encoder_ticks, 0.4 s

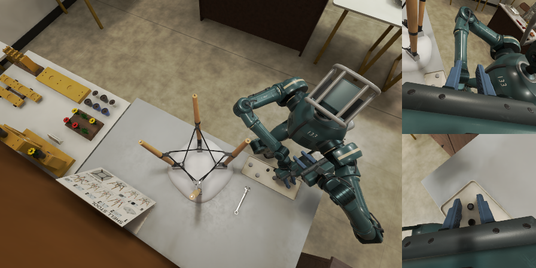R joints 102 0 -102 111 -101 32 25, 264 215 790, -7 70 -71, 100 10 0, 31. L joints 105 67 -52 113 -31 75 -10, 296 145 1121, 0 -89 -46, -98 -9 17, 28. Torso joints 182. Base. Camera 734 251 2003, -12 -39 -91, -91 41 -6
3210,2049,882,3316,897,2410,2335,31,3247,2807,1451,3329,1695,2904,1933,28,182,0,0,2048

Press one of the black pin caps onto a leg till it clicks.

3173,2036,856,3310,829,2403,2371,31,3247,2807,1451,3329,1695,2904,1933,28,182,0,0,2048
